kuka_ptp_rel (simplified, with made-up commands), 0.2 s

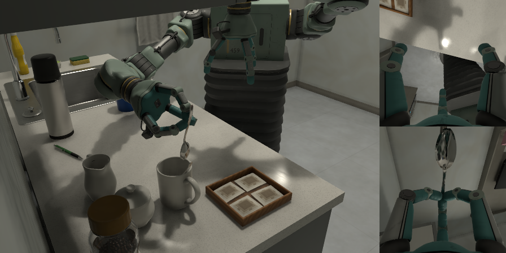R joints 72 20 -40 51 -87 62 43, 766 -75 220, 49 86 -16, -73 50 46, 1, tips 0 -10 133, 8 5 133, -5 2 131. L joints 113 11 -87 90 -108 120 -50, 453 -10 228, 0 0 -100, 0 -100 0, 142, tips 0 82 147, 71 -41 147, -71 -41 147. Torso joints 364. Camera 1312 51 505, -86 -20 -47, -21 98 -3

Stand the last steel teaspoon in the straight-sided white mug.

R: PTP_REL {A1 -0.26, A2 -0.09, A3 0.32, A4 -0.01, A5 0.32, A6 -0.41, A7 -0.02}
R: GRIP(0.0)
R: SET_middle({middle_x 1.1, middle_y 0.0, middle_z 0.0})
